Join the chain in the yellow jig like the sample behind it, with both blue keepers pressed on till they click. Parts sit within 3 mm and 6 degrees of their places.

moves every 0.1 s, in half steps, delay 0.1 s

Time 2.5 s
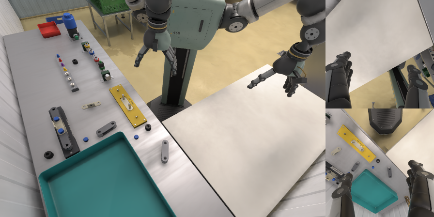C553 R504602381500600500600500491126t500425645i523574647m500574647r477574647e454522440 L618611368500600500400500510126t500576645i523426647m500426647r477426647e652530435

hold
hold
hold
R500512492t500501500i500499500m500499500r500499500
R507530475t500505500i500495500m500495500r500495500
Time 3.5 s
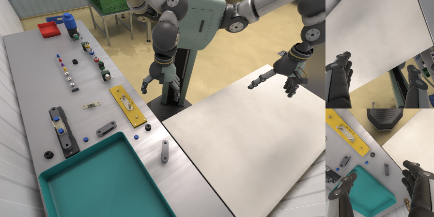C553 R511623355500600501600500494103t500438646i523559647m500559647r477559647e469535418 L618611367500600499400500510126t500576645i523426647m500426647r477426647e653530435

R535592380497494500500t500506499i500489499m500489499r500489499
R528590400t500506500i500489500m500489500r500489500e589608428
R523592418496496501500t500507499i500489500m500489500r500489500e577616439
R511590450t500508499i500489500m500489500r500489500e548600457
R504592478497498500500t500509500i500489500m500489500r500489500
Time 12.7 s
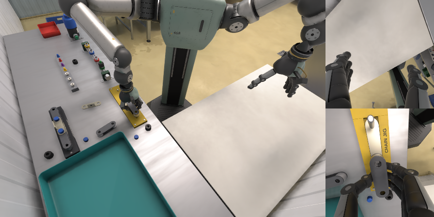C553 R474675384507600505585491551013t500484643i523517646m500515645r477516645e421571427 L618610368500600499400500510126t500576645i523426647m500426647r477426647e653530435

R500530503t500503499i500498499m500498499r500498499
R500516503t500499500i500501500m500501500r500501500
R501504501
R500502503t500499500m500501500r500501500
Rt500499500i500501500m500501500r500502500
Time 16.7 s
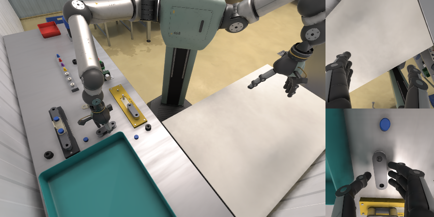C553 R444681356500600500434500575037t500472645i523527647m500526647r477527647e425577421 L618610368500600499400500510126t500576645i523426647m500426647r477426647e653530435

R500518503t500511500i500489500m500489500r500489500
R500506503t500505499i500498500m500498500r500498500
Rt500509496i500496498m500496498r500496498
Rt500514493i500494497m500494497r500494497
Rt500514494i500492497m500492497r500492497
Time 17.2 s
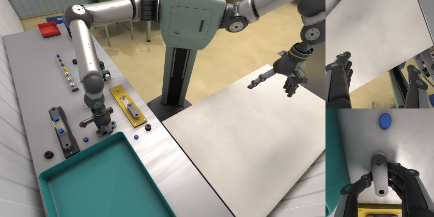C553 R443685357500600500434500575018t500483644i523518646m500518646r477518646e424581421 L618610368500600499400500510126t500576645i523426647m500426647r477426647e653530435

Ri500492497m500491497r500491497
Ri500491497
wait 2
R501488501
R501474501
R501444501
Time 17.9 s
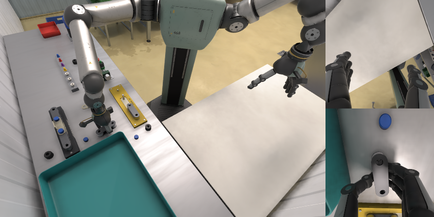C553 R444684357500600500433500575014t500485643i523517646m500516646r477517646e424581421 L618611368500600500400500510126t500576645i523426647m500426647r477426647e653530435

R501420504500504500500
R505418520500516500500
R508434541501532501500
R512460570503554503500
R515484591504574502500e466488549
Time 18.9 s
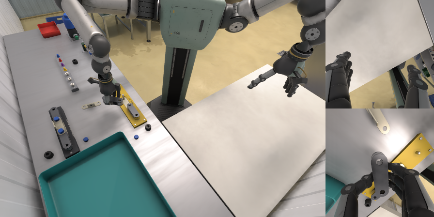C553 R449666391501600504526496596014t500485643i523517646m500516645r477517646e410573443 L618610368500600499400500510126t500576645i523426647m500426647r477426647e653530435

R518498604504586499500e466526573
R515500589503574497500
R512504570503556497500
R508502541503534497500
R505502520503518500500
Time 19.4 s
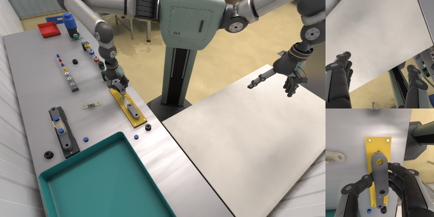C553 R453667415507600504581492558014t500485643i523517646m500516645r477517646e401581464 L618610368500600499400500510126t500576645i523426647m500426647r477426647e652530435

hold
hold
hold
hold
hold
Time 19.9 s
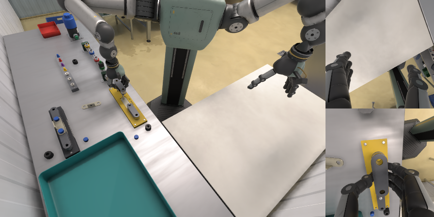C553 R453668416506600505583492555014t500485643i523517646m500516645r477517646e401581464 L618610368500600499400500510126t500576645i523426647m500426647r477426647e652530435

hold
hold
R499498499500500497500
R496500496
R495506497
R496512498
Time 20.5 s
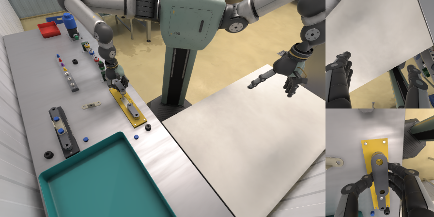C553 R452668415508600505583491555014t500485643i523517646m500516645r477517646e401581464 L618610368500600499400500510126t500576645i523426647m500426647r477426647e652530435

R500516500
R501516501
R501510501
R501504501
hold
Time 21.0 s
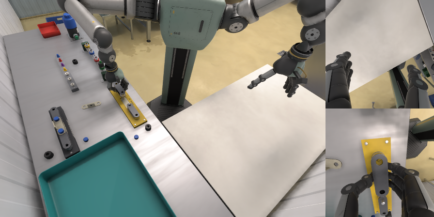C553 R452673414508600505583491555014t500485643i523517646m500516645r477517646e401583463 L618610368500600499400500510126t500576645i523426647m500426647r477426647e652530435

Rt500509497r500491497
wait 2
R501502501
R500510503
R500524503501500499500
R501536501t500507498i500494498m500495498r500493498
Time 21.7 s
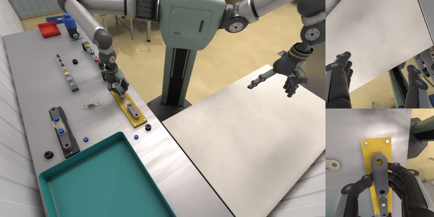C553 R452675414508600505583491555014t500485643i523517646m500516645r477517646e401584463 L618610368500600499400500510126t500576645i523426647m500426647r477426647e652530435

R501530501t500502499i500498499m500498499r500498499
R501516504t500499500i500501500m500501500r500501500
R500504503
Ri500501500m500501500r500501500
R501498501t500499500i500501500m500501500r500501500
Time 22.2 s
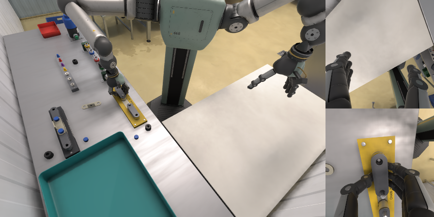C553 R452681414508599506583490555017t500483643i523518646m500518646r477518646e401585462 L618610368500600499400500510126t500576645i523426647m500426647r477426647e652530435

Rt500497500i500503500m500503500r500503500
Rt500491500i500508500m500507500r500508500
Rt500488501i500508500m500510500r500509500
Ri500505500m500506500r500506500
Rt500495501
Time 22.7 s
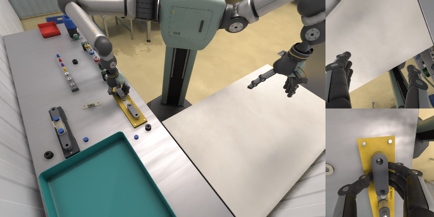C553 R452681414508599506583490555030t500476644i523525646m500524646r477525646e401585461 L618610368500600499400500510126t500576645i523426647m500426647r477426647e652530435

R501496501m500500501r500500501
R501484501t500498501i500500501
R499468501t500500501e498486507
R493446498499492501500t500504500i500496500m500496500r500496500
R486430491499480501500t500508500i500495500m500494500r500495500
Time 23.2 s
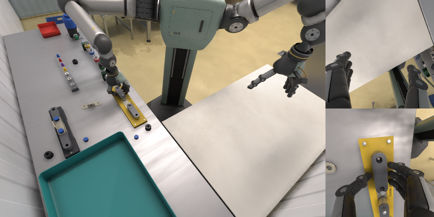C553 R451676414508599506582490556038t500471645i523527647m500527647r477527647e401583463 L618611368500600500400500510126t500576645i523426647m500426647r477426647e652530435

R466446480499456501500t500505500i500495500r500495500
R447474467497434503500t500505500i500495500m500495500r500495500
R431490459496416504500t500505500i500495500m500495500r500495500
R426496456493408504500t500502500i500499500m500499500r500499500e505486490
R423498456493406504500t500507498i500496499m500496499r500496499e503492492
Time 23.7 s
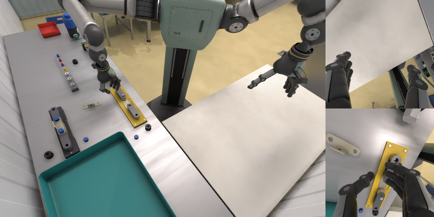C553 R438667406503600506540494591022t500479645i523519647m500519647r477519647e401580463 L618610368500600499400500510126t500576645i523426647m500426647r477426647e652530435

R427498458493410501500t500502500i500498500m500498500r500498500e500496497
R440504466494422500500t500505498i500497499m500497499r500497499
R451510472494438500500t500499501i500500501m500499500r500499500
R468518483496460501500
R486524494499480501500m500501500
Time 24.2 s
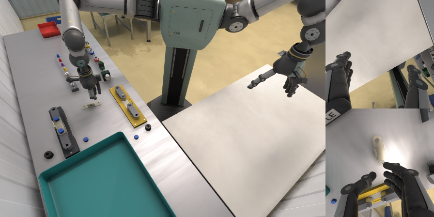C553 R422668396501600501474499597016t500483644i523517646m500516646r477517646e401580463 L618610368500600499400500510126t500576645i523426647m500426647r477426647e653530435

R496522498499492501500
R501516501i500499499
R503508503
R503502503
R501500501
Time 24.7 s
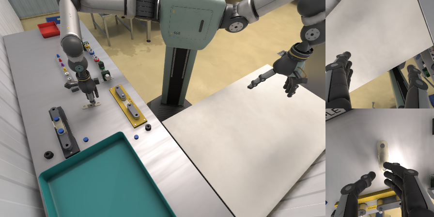C553 R420673395500600500466500594018t500481645i523517646m500517646r477517646e401581462 L618610368500600499400500510126t500576645i523426647m500426647r477426647e653530435

hold
hold
hold
R492498500500498500500
R482502495500496500500
R476514492500496500500
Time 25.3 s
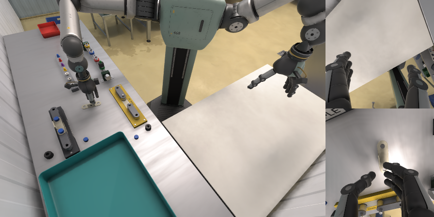C553 R419674394500600500465500594018t500481645i523517646m500517646r477517646e401581461 L618610368500600499400500510126t500576645i523426647m500426647r477426647e653530435

R476524492499496501500
R486530496499496501500
R496532501t500502500i500499500m500499500r500499500
R500524503t500505500i500496500m500496500r500496500
R501512501t500505500
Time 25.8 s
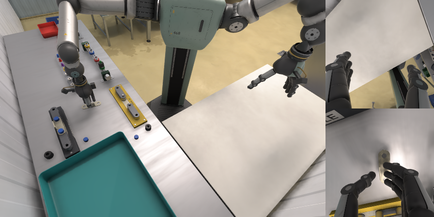C553 R415681393500600500462500593018t500481645i523517646m500517646r477517646e401583460 L618610368500600499400500510126t500576645i523426647m500426647r477426647e653530435

Rt500505500i500496500m500496500r500496500
Rt500505500i500496500m500496500r500496500
Rt500505500i500496500m500496500r500496500
R503498503t500505500i500496500m500496500r500496500
Rt500505500i500496500m500496500r500495500
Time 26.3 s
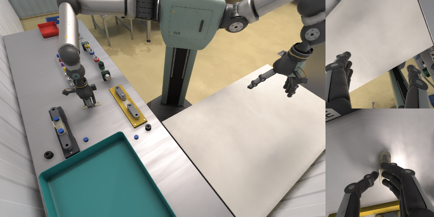C553 R415682393500600500462500593004t500489645i523510646m500511646r477510646e402583459 L618610368500600499400500510126t500576645i523426647m500426647r477426647e653530435

R501498501t500501500i500496500m500496500r500495500
Ri500496500m500501500r500499500
Rt500504498i500500499m500499499r500499499
R501496501t500508497i500499499m500498499r500498499
R501486501t500510496i500498499m500496499r500497499
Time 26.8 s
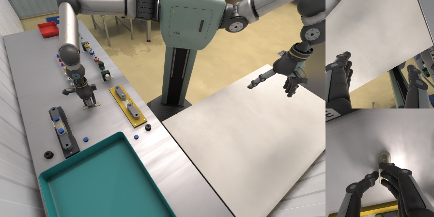C553 R415682393500600500462500593002t500490645i523508646m500509646r477508647e402583459 L618610368500600499400500510126t500576645i523426647m500426647r477426647e653530435

R501470501i500497499
R501442501i500496498m500495498r500496498
R507420502500504500500t500507497i500495498r500495498
R521420500503516500500
R543436500506532500500e511466477
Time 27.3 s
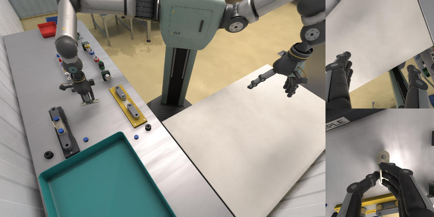C553 R415669393500600500465500594000t500492645i523508646m500510647r477508647e401580462 L618610368500600499400500510126t500576645i523426647m500426647r477426647e653530435

R575462497510556502500e520460453
R599484497513578502500
R613496498514590501500
R616500498513594496500e532474437
R616500498512594495500e528478448
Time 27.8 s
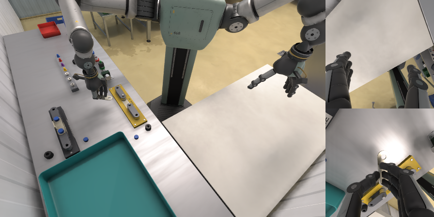C553 R439663392502600510528490596000t500492645i523508646m500510647r477508647e408572447 L618611367500600500400500510126t500576645i523426647m500426647r477426647e653530435

R606498499510588493500e521494460
R585502499506572492500e513504475
R562506501505554493500e505510485
R534506502503530495500
R514504501500514497500
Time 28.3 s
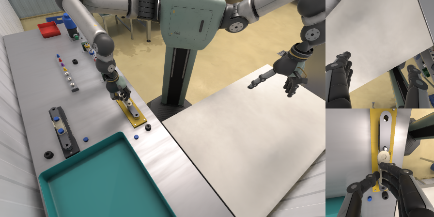C553 R463664392515598512579481558000t500492645i523508646m500510647r477508647e411573441 L618610368500600499400500510126t500576645i523426647m500426647r477426647e653530435

hold
R501498501
hold
hold
R498498504500498497500
R494498508
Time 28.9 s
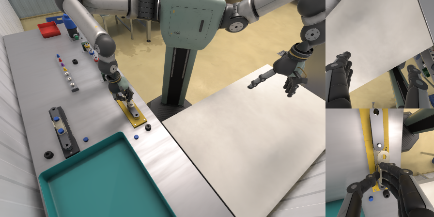C553 R464664392516598511581480555000t500492645i523508646m500510647r477508647e411573441 L618610368500600499400500510126t500576645i523426647m500426647r477426647e653530435

R488498516501496499500
R486500523501494499500
R487506522501494499500
R488512516
R492516509
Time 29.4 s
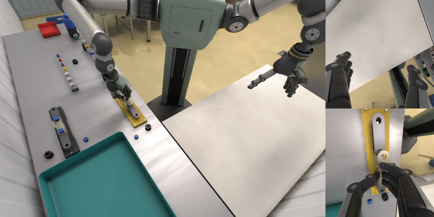C553 R461665395517598513579478558000t500492645i523508646m500510647r477508647e409575444 L618610368500600499400500510126t500576645i523426647m500426647r477426647e653530435

R498520504
R501522501
R501518501
R501512501
R501506501
